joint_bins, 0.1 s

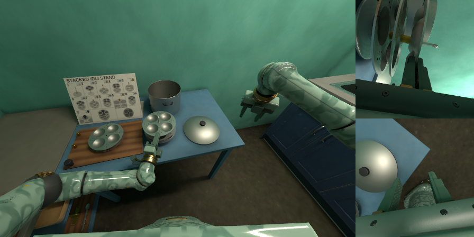R joints 64 54 -52 105 112 -130 -62, 486 -333 242, 14 -11 -98, -51 -86 2, 50. L joints 43 31 -96 96 -38 -83 49, 490 90 108, 98 -19 1, -1 1 100, 3. Torso joints 387. Base. Head -2 47. Camera 129 -3 624, 68 -2 -73, -3 -100 0

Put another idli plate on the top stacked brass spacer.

128 128 128 128 128 128 128 115 127 127 128 126 127 129 129 1 128 128 128 128 128 128
